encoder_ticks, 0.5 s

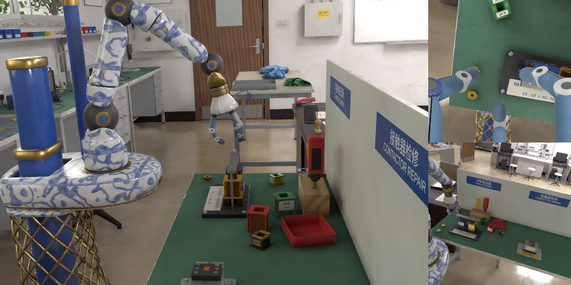R joints -26 10 -17 120 3 37 116, 476 78 174, 23 3 -97, -31 -95 -10, 59, tips 0 -37 147, 32 19 147, -32 19 147. Torso joints 511. Base. Camera 575 -1365 545, -11 96 -26, 99 10 -4
1747,2162,1858,3413,2088,2468,3371,59,0,-37,147,32,19,147,-32,19,147,511,0,0,2048

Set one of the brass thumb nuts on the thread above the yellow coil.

1773,2338,1991,3355,2082,2491,2964,58,0,-38,146,32,18,146,-32,19,146,511,0,0,2048
